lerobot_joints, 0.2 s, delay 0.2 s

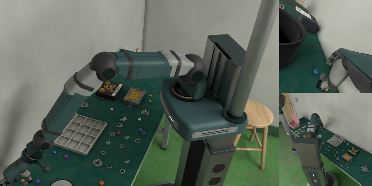R joints -6 72 73 -6 0, 744 87 52, 5 0 -100, 99 11 5, 22, tips 16 21 106, 16 73 108, 6 43 74. Torso joints 777. Base. Camera 540 905 1083, -24 -76 -60, -96 26 6
{"j1.pos": -6.0, "j2.pos": 72.5, "j3.pos": 73.3, "j4.pos": -5.7, "j5.pos": -0.1, "grip.pos": 23, "thumb_x.pos": 16.4, "thumb_y.pos": 20.8, "thumb_z.pos": 106.5, "index_x.pos": 16.5, "index_y.pos": 72.8, "index_z.pos": 107.8, "middle_x.pos": 6.2, "middle_y.pos": 43.2, "middle_z.pos": 74.1, "t1.pos": 776.5, "forward.pos": 0.0, "left.pos": 0.0, "turn_left.pos": 0.0}

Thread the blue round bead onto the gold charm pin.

{"j1.pos": -6.5, "j2.pos": 78.3, "j3.pos": 67.4, "j4.pos": -5.9, "j5.pos": -0.1, "grip.pos": 23, "thumb_x.pos": 16.3, "thumb_y.pos": 20.8, "thumb_z.pos": 106.6, "index_x.pos": 16.9, "index_y.pos": 71.9, "index_z.pos": 107.5, "middle_x.pos": 6.3, "middle_y.pos": 43.2, "middle_z.pos": 74.2, "t1.pos": 776.6, "forward.pos": 0.0, "left.pos": 0.0, "turn_left.pos": 0.0}
